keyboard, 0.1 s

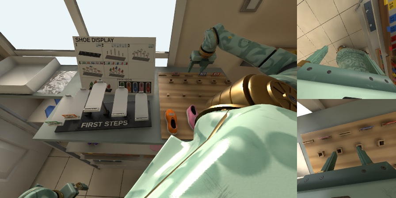R 274 378 550, 0 96 26, 100 1 -1, 62. L -322 638 -23, 0 100 0, 65 0 76, 110. Base. Head -50 49. Camera 1299, 0 76 65, 100 0 0

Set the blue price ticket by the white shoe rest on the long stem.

R> d20 f3 w13
